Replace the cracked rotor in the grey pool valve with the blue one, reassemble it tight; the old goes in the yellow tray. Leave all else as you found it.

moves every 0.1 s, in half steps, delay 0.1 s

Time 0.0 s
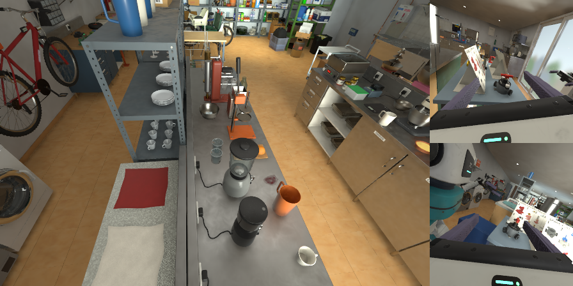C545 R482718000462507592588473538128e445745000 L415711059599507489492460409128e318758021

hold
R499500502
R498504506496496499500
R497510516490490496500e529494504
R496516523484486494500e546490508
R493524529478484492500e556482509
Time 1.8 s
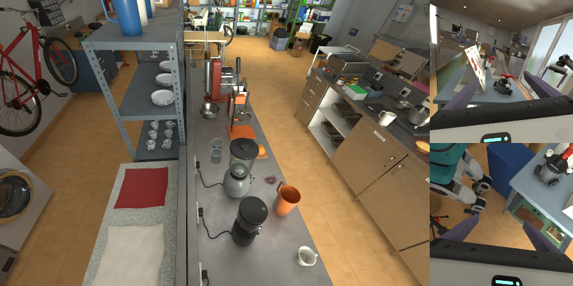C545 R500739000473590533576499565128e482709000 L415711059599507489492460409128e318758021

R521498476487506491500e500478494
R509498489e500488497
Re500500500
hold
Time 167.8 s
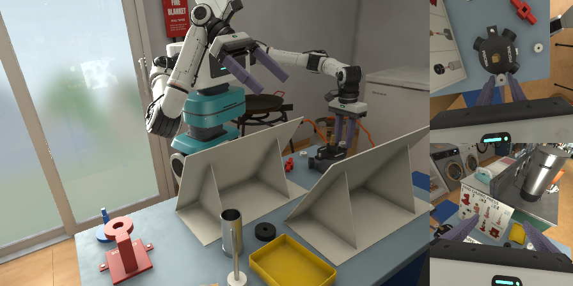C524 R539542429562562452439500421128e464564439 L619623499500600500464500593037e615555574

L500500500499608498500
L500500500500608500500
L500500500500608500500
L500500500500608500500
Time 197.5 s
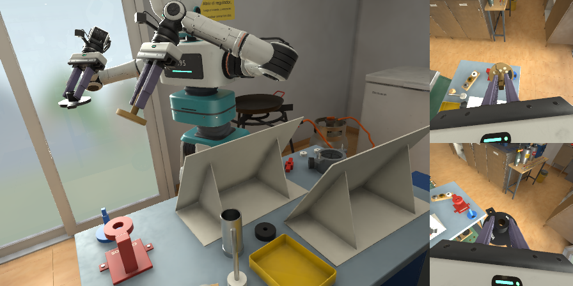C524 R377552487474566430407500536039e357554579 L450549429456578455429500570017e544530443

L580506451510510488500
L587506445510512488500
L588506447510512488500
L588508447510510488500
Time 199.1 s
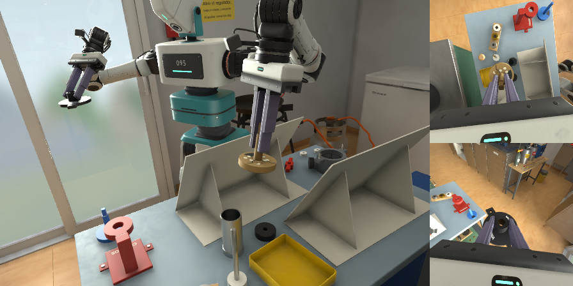C524 R377552487473566430407500536039e357554579 L524567384485599494454499589017e564534449

L546588472507500483500
L537588479504500487500
L529588486502500490500
L520586490501500493500
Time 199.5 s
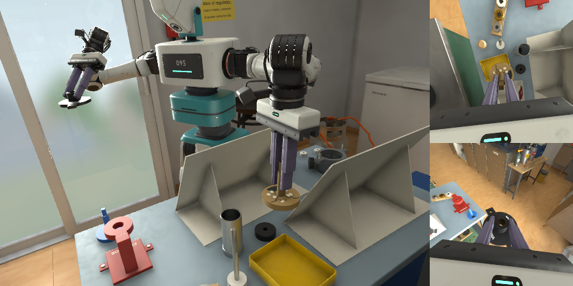C524 R377552487474566430407500536039e357554579 L534587379497600499454499589017e561538447

L511584495
L503582496501500497500e504524503
L500578500e504520503
L498564501
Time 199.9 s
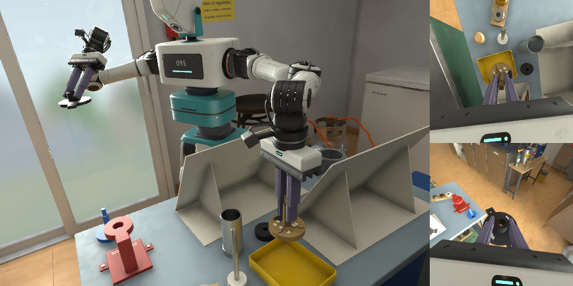C524 R377552487474566430407500536039e357554579 L536606378500600500454500589017e562545448

L500548500
L500524500
L500506500
hold
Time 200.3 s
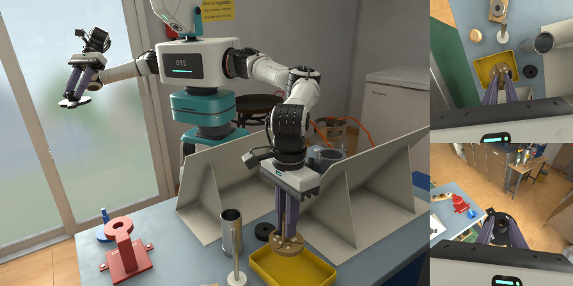C524 R377552487473566430407500536039e357554579 L536615378500600500454500589017e562548448

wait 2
Le503488501
hold
Le503480501
hold
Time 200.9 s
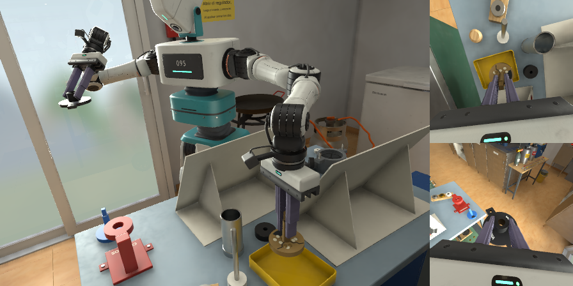C524 R377552487473566430407500536039e357555579 L536614378500600500454500589017e562546448

Le502478499
Le499476498
Re499498503 Le497478499
hold
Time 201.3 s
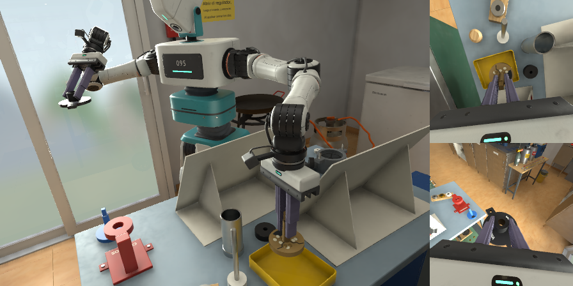C524 R377552487473566430407500536039e357554579 L536614378500600500454500589017e562542448

hold
hold
hold
L501522502
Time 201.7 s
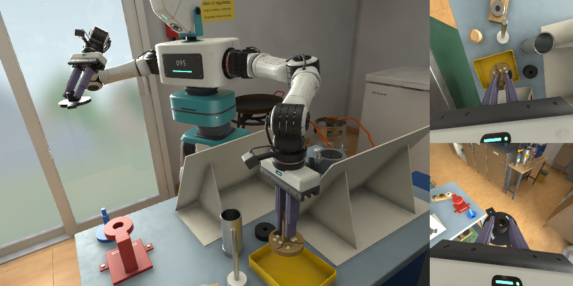C524 R377552487474566430407500536039e357554579 L536614378500600500454500589017e562540448

L501548502501500502500
L501562502
L501560502
L501546502
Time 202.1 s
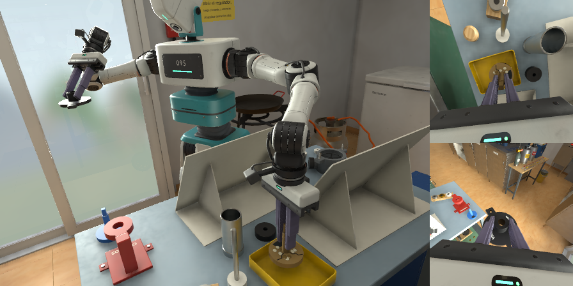C524 R377552487474566430407500536039e357554579 L536625378499600501454499589017e561544448

L501532502
L500524500
L500520500
L500512500
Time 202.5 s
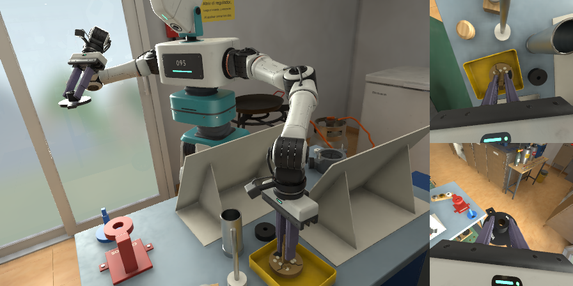C524 R377552487473566430407500536039e357554579 L536632378499600500454499589017e560547447

hold
hold
L500502500500500500500
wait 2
L500502500500500500529
hold
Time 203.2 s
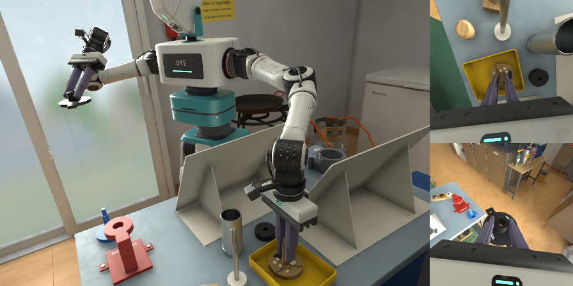C524 R377552487474566430407500536039e357554579 L536633378499600500454500589017e560548447

hold
hold
hold
hold
